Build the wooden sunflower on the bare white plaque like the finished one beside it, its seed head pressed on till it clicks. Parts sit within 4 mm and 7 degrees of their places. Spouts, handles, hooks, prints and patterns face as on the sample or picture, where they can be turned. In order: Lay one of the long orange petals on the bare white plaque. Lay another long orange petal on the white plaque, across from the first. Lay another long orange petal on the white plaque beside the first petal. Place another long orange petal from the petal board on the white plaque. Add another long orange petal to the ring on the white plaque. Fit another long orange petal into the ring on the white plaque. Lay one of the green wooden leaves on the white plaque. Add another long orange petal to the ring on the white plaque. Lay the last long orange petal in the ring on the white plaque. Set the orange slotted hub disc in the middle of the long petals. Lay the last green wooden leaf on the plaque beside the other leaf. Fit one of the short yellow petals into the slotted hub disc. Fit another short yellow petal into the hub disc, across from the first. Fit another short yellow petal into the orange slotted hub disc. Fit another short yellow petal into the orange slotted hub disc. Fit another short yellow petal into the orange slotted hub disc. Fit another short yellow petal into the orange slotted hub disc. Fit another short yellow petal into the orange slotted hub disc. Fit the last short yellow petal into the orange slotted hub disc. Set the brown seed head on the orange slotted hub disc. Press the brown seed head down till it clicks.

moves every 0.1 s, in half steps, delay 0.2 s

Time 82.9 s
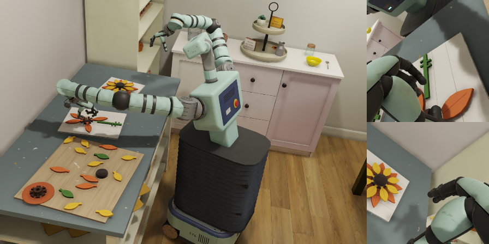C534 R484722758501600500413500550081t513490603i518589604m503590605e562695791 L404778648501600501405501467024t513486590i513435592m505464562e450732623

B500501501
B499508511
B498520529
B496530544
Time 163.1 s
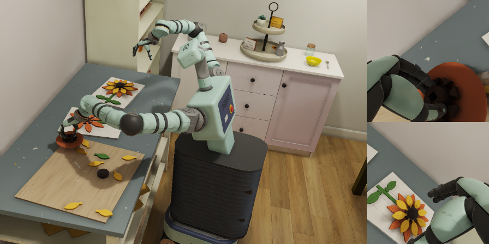C534 R464722723501600500406500534081t513490603i518589604m503590605e535695770 L392779619498600500598502517026t513480604i518441605m504442605e466723568

L517492601500516500500
L519492600502514499500
L519494600502514499500
L517494597500516500500
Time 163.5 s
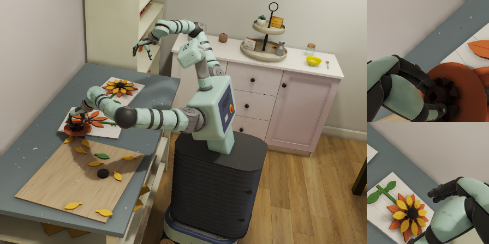C534 R464722723501600500406500534081t513490603i518589604m503590605e535695770 L395779639498600500600502507026t513480604i518441605m504442605e459722580

L517496584501514502500
L514498568501510502500
L511502548500508500500
L507506527
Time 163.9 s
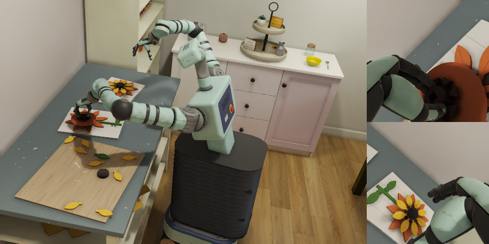C534 R464722723501600500406500534081t513490603i518589604m503590605e535695770 L398779659498600500600502497026t513480604i518441605m504442605e455723592

L504504511502502499500
hold
L502496499
L502496499501500502500
